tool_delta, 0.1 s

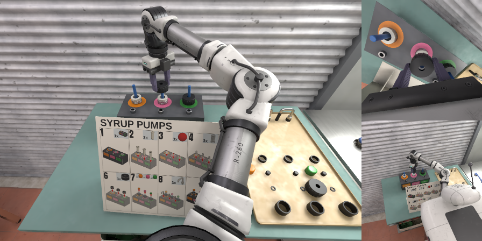R -77 354 571, 0 100 0, 72 0 70, 52. Base. Camera 568, 0 69 72, 100 0 0

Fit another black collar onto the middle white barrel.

R500500507500500500490 B500500500
